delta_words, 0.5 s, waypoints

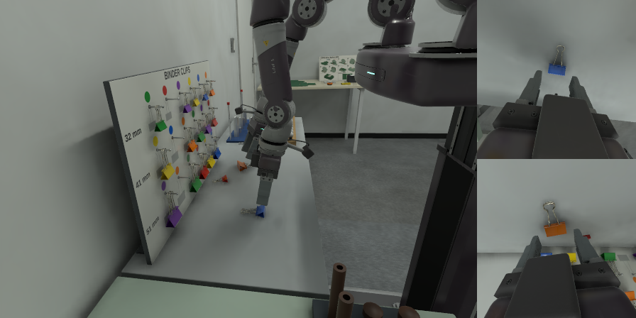R 16 363 917, -41 91 -8, 19 0 -98, 67. L 48 362 613, -17 98 3, 18 0 98, 57. Base. Camera 425, -2 39 92, 100 5 0

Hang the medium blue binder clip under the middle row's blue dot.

L left 6 down 45 away 2 tipaway 0
